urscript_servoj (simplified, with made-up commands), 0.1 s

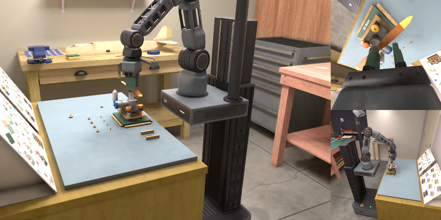R joints -14 6 123 0 50 53, 402 85 190, 0 0 -100, 62 78 0, 33. Torso joints 532. Base. Camera 851 1285 550, -42 -84 -34, -90 44 2
servoj([-0.2451, 0.1045, 2.1538, -0.0038, 0.8803, 0.9166])
rq_move(164)
set_torso([0.532])
set_base([0.000, 0.000, 0.0000])

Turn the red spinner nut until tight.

servoj([-0.2242, 0.1011, 2.1596, -0.0011, 0.8792, 0.8945])
set_base([0.000, 0.000, 0.0001])
